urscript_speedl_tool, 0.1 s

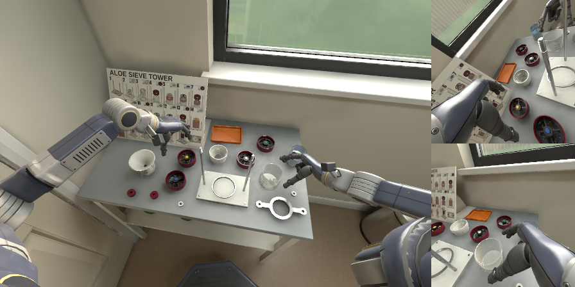R 247 591 340, -64 76 9, 14 0 99, 90, tips 15 -5 125, 24 101 126, 6 100 126, -10 40 65, -21 39 59. L -139 530 417, 1 100 0, -70 0 -71, 92, tips 15 7 124, 24 -100 125, 6 -100 125, -10 -41 66, -21 -39 59. Base. Head -5 52. Camera 683, 0 78 62, 100 0 0

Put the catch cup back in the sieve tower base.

speedl(in_tool([0.044, 0.002, -0.012, 0.04, -0.54, -0.29]), a=5) # right
rq_move(16) # right
set_thumb([0.001, -0.045, -0.013]) # right
set_index([0.000, 0.000, 0.000]) # right
set_middle([-0.002, 0.009, -0.010]) # right
set_ring([0.000, -0.002, 0.016]) # right
set_little([-0.002, 0.000, 0.018]) # right
speedl(in_tool([0.000, 0.000, 0.000, 0.00, 0.00, 0.00]), a=5) # left
rq_move(10) # left
set_thumb([0.000, 0.000, 0.000]) # left
set_index([0.000, 0.000, 0.000]) # left
set_middle([0.000, 0.000, 0.000]) # left
set_ring([0.000, 0.000, 0.000]) # left
set_little([0.000, 0.000, 0.000]) # left
set_base([0.000, 0.000, 0.00])
set_head([0.00, 0.00])
